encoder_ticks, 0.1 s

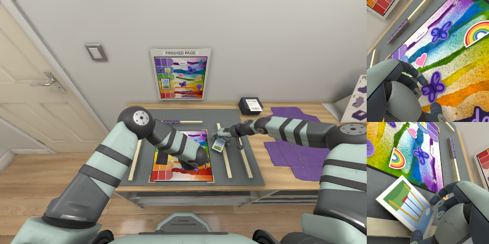R joints 102 45 43 91 16 -14 -95, 526 -213 41, -2 -2 -100, 54 84 -3, 30, tips 12 10 92, 14 68 91, 5 37 53, -8 37 47. L joints 99 -13 54 100 73 23 44, 426 -12 25, -5 -3 -100, -95 -32 6, 20, tips 13 -17 90, 14 -62 91, 5 -36 62, -8 -34 55. Torso joints 773. Base. Head 0 50. Camera 132 -5 682, 64 0 -77, 0 -100 0
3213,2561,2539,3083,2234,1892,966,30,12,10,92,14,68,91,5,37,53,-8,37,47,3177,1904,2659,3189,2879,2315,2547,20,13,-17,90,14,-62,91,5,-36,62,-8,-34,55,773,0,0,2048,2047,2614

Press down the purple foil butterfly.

3201,2502,2560,3112,2233,1926,978,15,12,20,90,15,57,88,5,38,53,-8,36,47,3213,1985,2636,3253,2821,2359,2462,12,14,-22,89,15,-57,90,5,-36,61,-8,-34,54,775,0,0,2048,2047,2614
